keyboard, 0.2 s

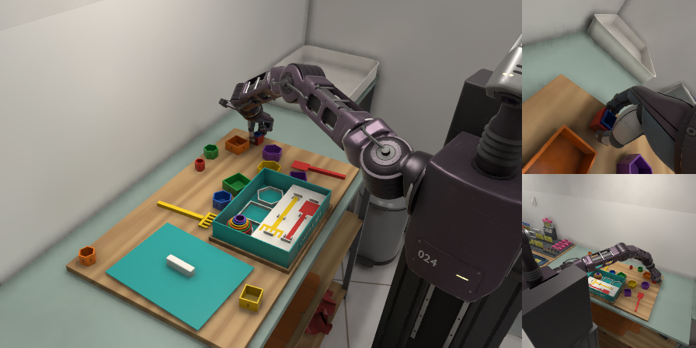R 22 731 1227, -1 100 -1, 57 1 82, 28, tips 12 19 104, 20 59 105, 6 60 105, -8 34 54, -18 33 49. Base. Camera 773, 3 58 81, 100 -5 0

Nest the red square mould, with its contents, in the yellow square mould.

> r17 s3 e1 l1 x15 index 0 -3 1 middle -1 -1 1 little 1 0 -1
